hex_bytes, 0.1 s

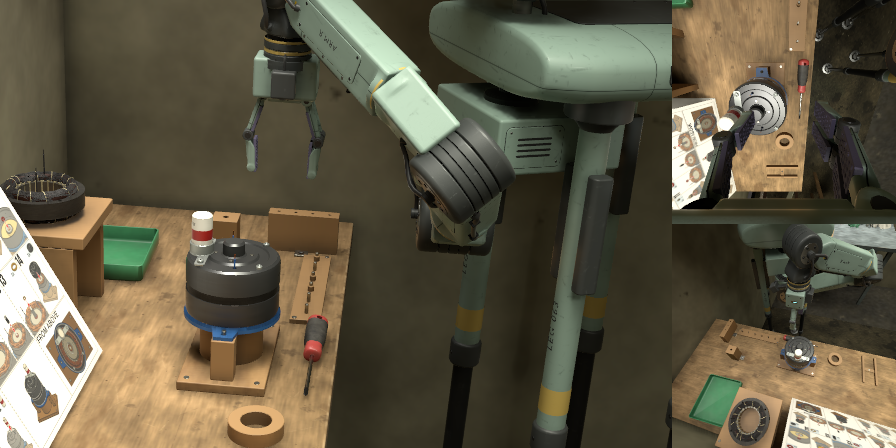R -44 478 1465, 0 100 0, 100 0 -6, 70. Base. Camera 768, 2 36 93, 100 -6 0

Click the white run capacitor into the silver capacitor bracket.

done
